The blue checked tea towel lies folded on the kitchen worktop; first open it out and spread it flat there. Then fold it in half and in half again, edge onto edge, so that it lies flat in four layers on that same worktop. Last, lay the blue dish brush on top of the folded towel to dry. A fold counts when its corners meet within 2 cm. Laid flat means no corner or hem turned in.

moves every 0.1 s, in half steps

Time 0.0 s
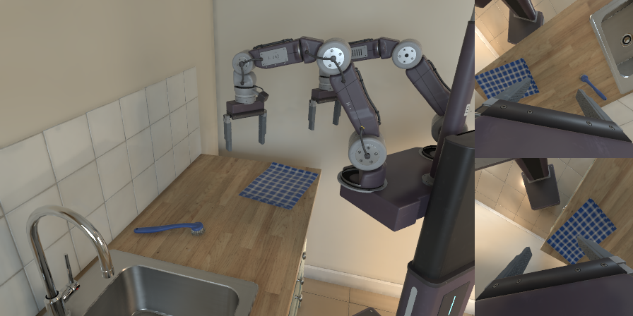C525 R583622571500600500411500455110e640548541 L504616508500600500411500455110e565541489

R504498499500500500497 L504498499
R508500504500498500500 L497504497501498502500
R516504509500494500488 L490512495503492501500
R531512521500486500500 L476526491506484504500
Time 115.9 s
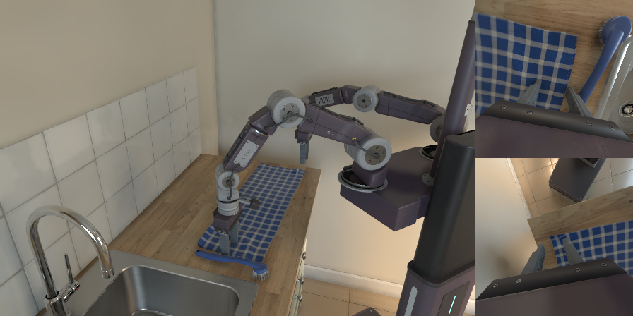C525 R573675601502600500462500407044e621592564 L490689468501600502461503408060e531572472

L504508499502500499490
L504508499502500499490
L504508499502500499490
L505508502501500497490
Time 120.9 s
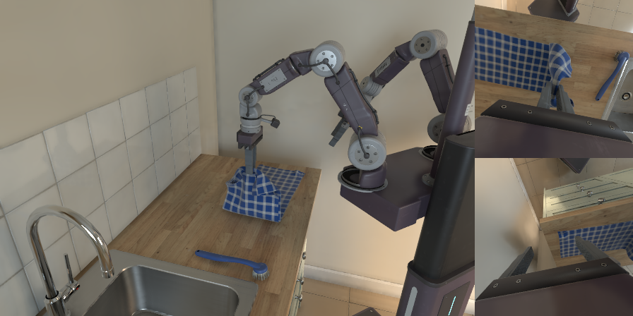C525 R601645592457589516468502405100e658541546 L509640513500600500461500408014e561543492

R519490493 L532430580
L531432578
L529436570
L528444562
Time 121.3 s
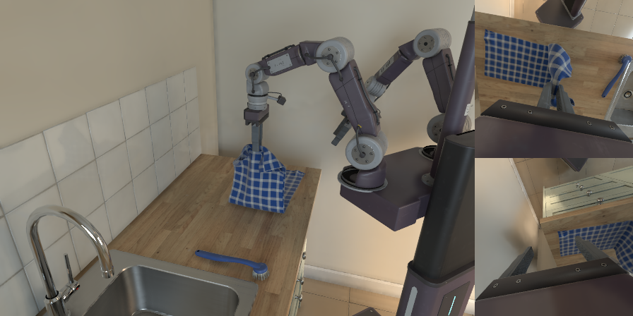C525 R602645592456588516468501405100e660540545 L515626529500600500461500408014e567541496

R501498497 L525468555
L523496549
L525530555
L529556564
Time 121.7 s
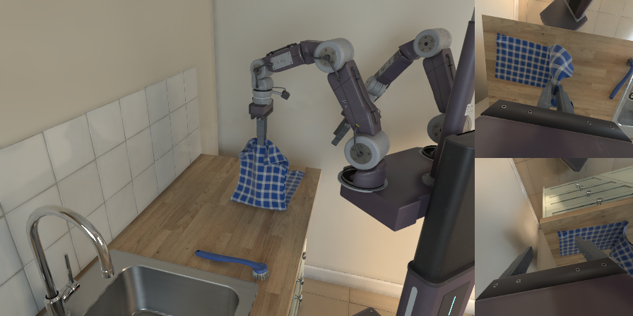C525 R602645592456588516468501405100e660540545 L520628541500600500461500408014e568542501

L531572570
L531576570
L533576569
L533576569
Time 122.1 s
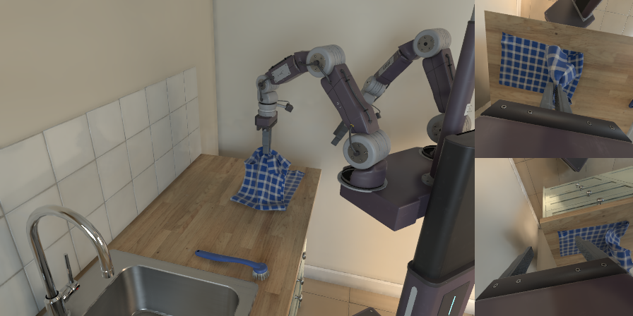C525 R602645592456588516468501405100e660540545 L527644556501600499461500408008e565548511

L533576569
L533578569
L533578571
L531576572
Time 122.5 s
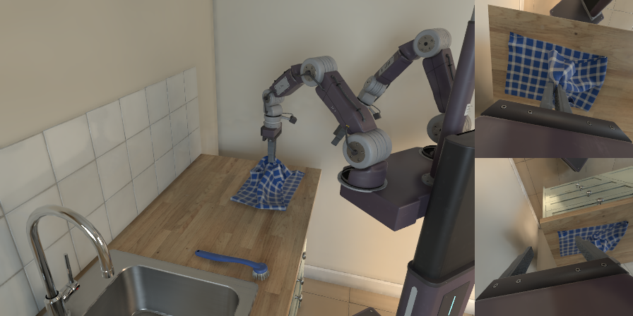C525 R602645592456588516468501405100e660540545 L533661571501600499461500408008e563558524

L531576570
L530576568
L528568562
L523560555
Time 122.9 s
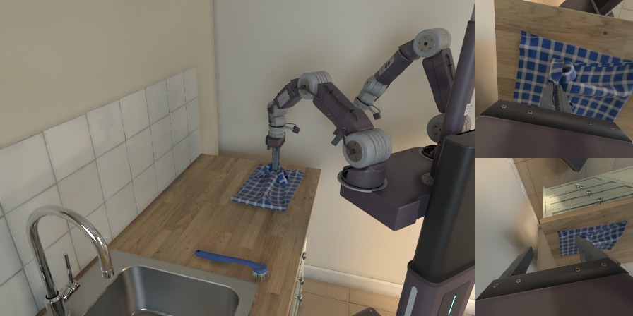C525 R602645592456588516468501405100e660540545 L539676585501600499461500408008e564572536

L520548546
L516538535
L510524524
L507514514
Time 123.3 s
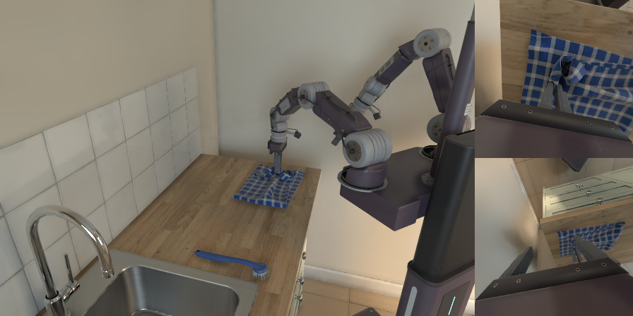C525 R602645592456588516468501405100e660540545 L542684592500600500461500408008e565582542

L505506507
hold
hold
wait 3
L497500499
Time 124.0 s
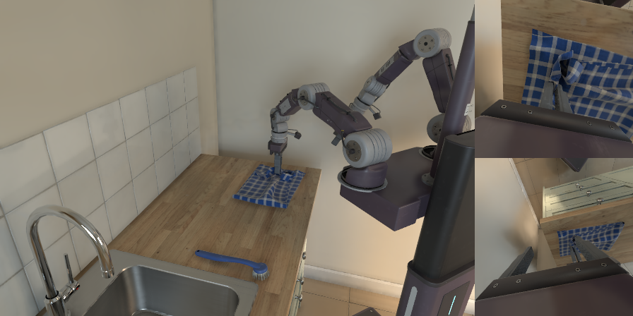C525 R602645592456588516468501405100e660540545 L542684592500600500461500408008e565583542

hold
hold
hold
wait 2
L498486488
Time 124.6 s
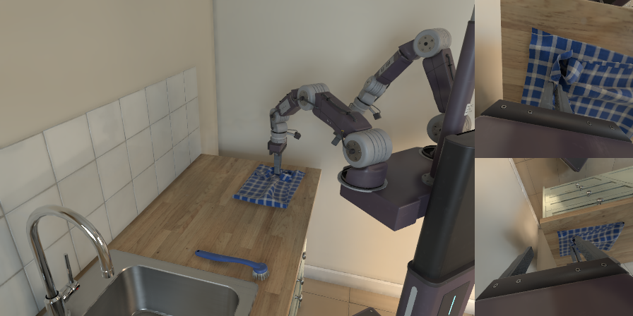C525 R602645592456588516468501405100e660540545 L542684592500600500461500408008e565584542

L491472475
L483452457
L475434441
L472422431
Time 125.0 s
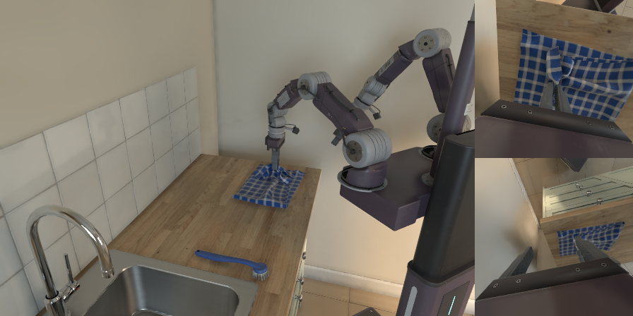C525 R602645592456588516468501405100e660540545 L538673583500600501461501408008e564572536

L471418428
L470418426
L470418426
L471418428
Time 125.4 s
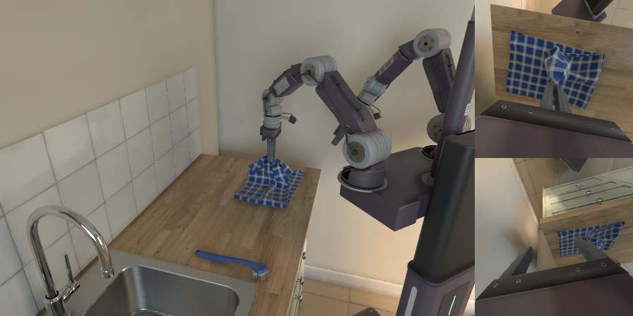C525 R602645592456588516468501405100e660540545 L531656568500600501461501408008e563557524

L471418428
L470418426
L472418425
L473418427
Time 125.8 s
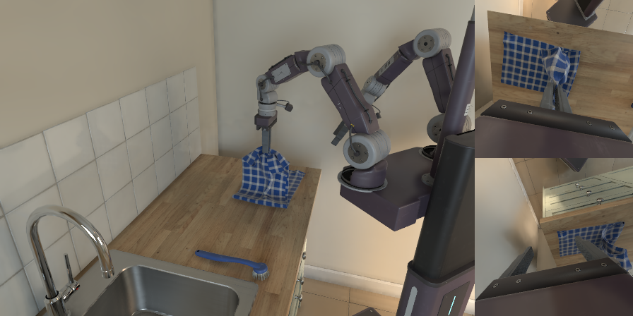C525 R602645592456588516468501405100e660540545 L525639553500600501461501408008e565547511

L473420427
L471420430
L473424433
L479438446
